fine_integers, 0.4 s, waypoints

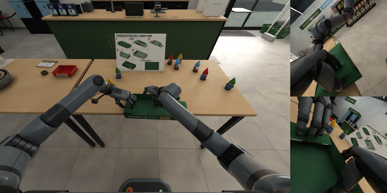R 608 -32 788, 16 12 -98, 77 61 20, 95, tips 17 -9 122, 28 99 125, 6 107 125, -18 107 121. L 523 106 819, 1 -20 -98, 4 98 -20, 39, tips 17 -19 124, 26 -75 125, 6 -75 124, -15 -74 121. Base. Head 0 48. Camera 128 0 1344, 67 0 -74, 0 -100 0
60807,-3203,78767,13169,27394,2745,9498,1740,-871,12152,2832,9860,12502,560,10694,12451,-1801,10726,12116,52319,10640,81943,576,31070,-3157,3932,1665,-1889,12356,2604,-7451,12506,560,-7490,12423,-1501,-7414,12116,0,0,0,16,8386

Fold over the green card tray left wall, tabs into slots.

60731,-3224,78368,13140,27383,2797,9149,1939,-873,12252,2732,9160,12702,560,10692,12455,-1767,10650,12100,52368,10846,81701,570,31099,-3057,3810,1675,-1869,12357,2633,-7471,12529,560,-7239,12373,-1507,-7380,12118,2,0,-4,14,8386
